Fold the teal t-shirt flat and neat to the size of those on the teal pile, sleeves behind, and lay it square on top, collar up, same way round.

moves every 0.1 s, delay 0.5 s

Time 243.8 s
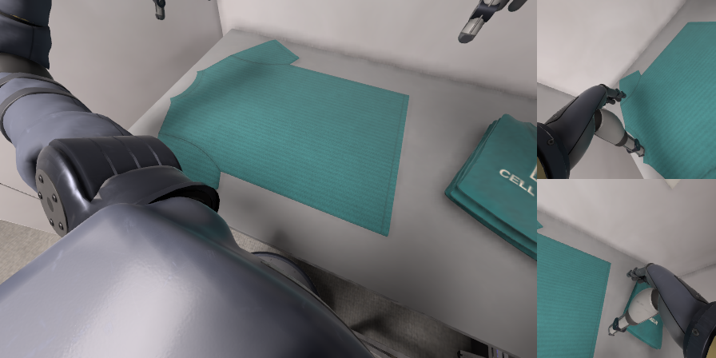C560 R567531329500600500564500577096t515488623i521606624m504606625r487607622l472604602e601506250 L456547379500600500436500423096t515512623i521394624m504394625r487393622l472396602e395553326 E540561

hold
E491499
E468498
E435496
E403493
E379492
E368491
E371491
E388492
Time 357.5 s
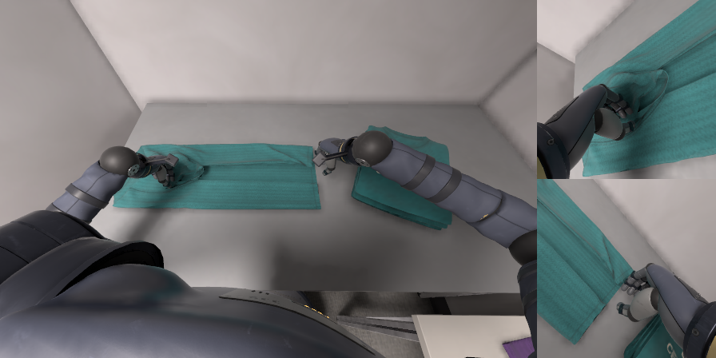C557 R541627345500600500474500597023t515528624i521566625m504566625r487567622l472569610e613583273 L417643339502599486515486402012t515467624i521440625m504439625r487439622l473437609e382600251 E517557

L500501494
L500501495
L500499496
L499496498
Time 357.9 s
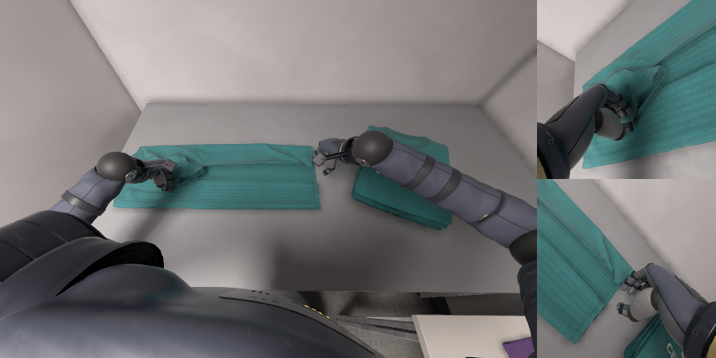C557 R541627345500600500474500597023t515528624i521566625m504566625r487567622l472569610e613583273 L417643335502599486515486402012t515467624i521440625m504439625r487439622l473437609e383599247 E517557

L499494498
L499491498
L498487498
L497484499
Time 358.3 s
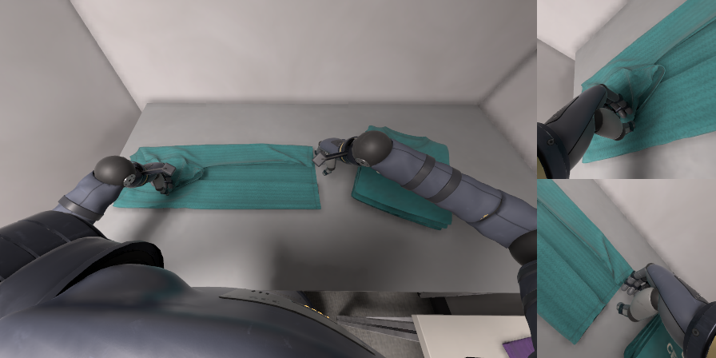C557 R541627345500600500474500597023t515528624i521566625m504566625r487567622l472569610e613583273 L417644333502599486515486402012t515467624i521440625m504439625r487439622l473437609e383599244 E517557

L495483500
L492484501501501500500
L490486503503502500500
L485487505504503500500
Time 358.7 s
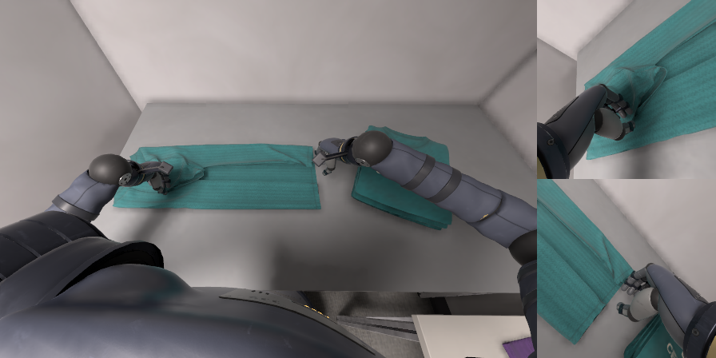C557 R541627345500600500474500597023t515528624i521566625m504566625r487567622l472569610e613583273 L416641332502599486515486402012t515467624i521440625m504439625r487439622l473437609e382598243 E517557

L481488506503502501500
L480491507503502501500
L481494507503502500500
L485496506502501500500
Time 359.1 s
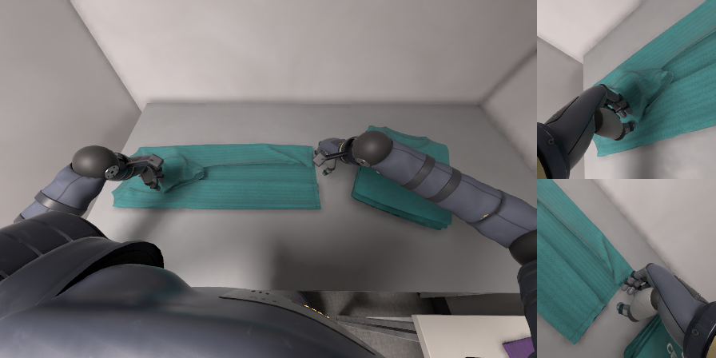C557 R541627345500600500474500597023t515528624i521566625m504566625r487567622l472569610e613583273 L413633332502599488514488402012t515467624i521440625m504439625r487439622l473437609e381596243 E517557

L490497504
L495498502501500500500
hold
hold
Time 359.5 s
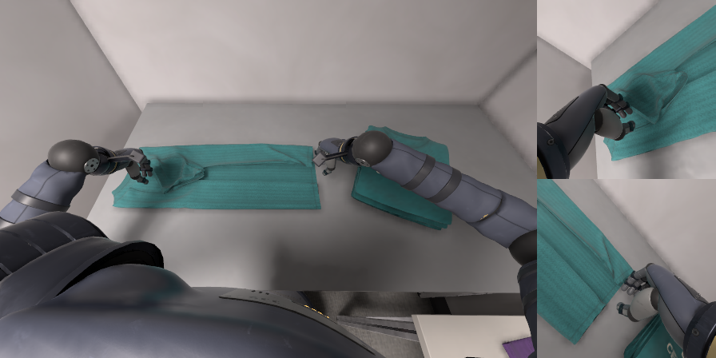C557 R541627345500600500474500597023t515528624i521566625m504566625r487567622l472569610e613583273 L405629335501600493510493401012t515467624i521440625m504439625r487439622l473437609e380595241 E517557

hold
R500500498500498500500 L506499502500502500500
R500500497500496500500t500499500m500501500 L512498505500505500500t500501500i500499500r500499500l500499500
R500500496500494500500 L519496508501507500500e494494513
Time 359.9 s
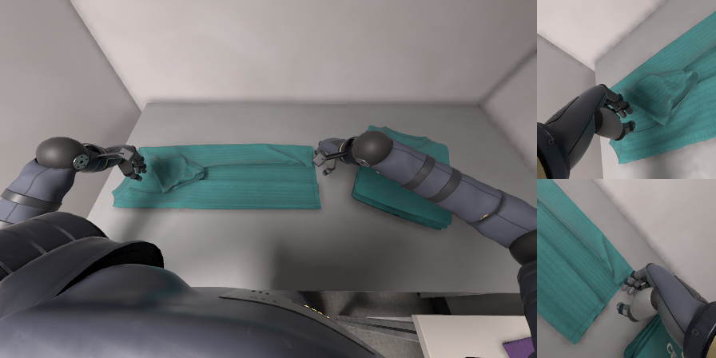C557 R541627345500600500474500597023t515528624i521566625m504566625r487567622l472569610e613583273 L401627337501600495510495401012t515467624i521440625m504439625r487439622l473437609e380594240 E517557

R500500494500492500500i500501500r500501500l500501500 L525495510501509500500t500502500i500498500m500499500r500498500l500498500
R500500493500490500500 L531495512501511500500
R500500492500489500500t500499500m500501500 L536494514501513500500t500502500i500498500m500498500r500498500l500498500
R500500492500488500500 L539494515501514499500
R500500492500487500500i500501500r500501500l500501500 L539495515501514499500t500502500i500498500m500498500r500498500l500498500
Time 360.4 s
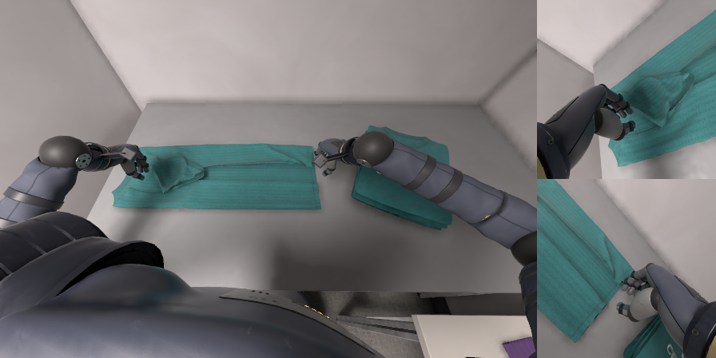C557 R541627344500600500471500596023t515527624i521566625m504566625r487567622l472569610e614582273 L404627338500600495506495400013t515467624i521440625m504439625r487439622l473437609e380594242 E517557

R500500492500487500500 L538495514501514499500i500499500
R499500492500488500500t501499500m500501500 L538496513501515499500t500502500i500498500m500498500r500498500l500498500
R499500493500488501500 L539497513501515499500i500499500
R499500494499487501500i500501500r500501500l501501500 L538497513501514499500t500502500i500498500m500498500r500498500l500498500
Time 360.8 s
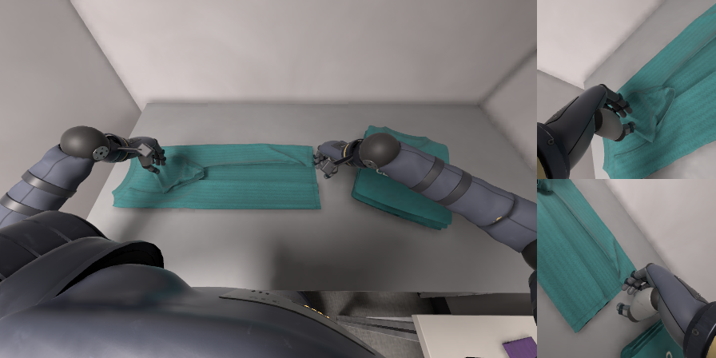C557 R541627341500600500457500590025t515527624i521567625m504567625r487568622l472570609e616581271 L417625343499600496489496401016t515469624i521438625m504438625r487437622l472435609e376590252 E517557

R499500494499487500500t500499500e503492501 L537497512501514499500
R499500494500488500500m500501500 L538498512502514499500t500502500i500498500m500498500r500498500l500498500
R499500495500488500500l500501500 L539499512502514499500
R499500495500488500500t500499500i500501500r500501500 L539499511501514499500m500498500
